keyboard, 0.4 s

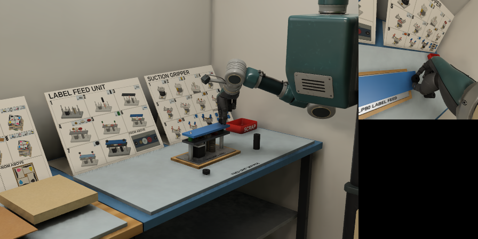R 161 461 1719, -1 100 0, -14 0 99, 11, tips 14 28 125, 15 65 126, 7 43 74, -10 40 66, -21 39 60. Base. Camera 597, 0 26 97, 100 0 0

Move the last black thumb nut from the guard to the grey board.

> q11 x11 thumb 1 9 -2 index 1 -7 -2 middle 0 0 -5 ring 0 0 -5 little 0 1 -5
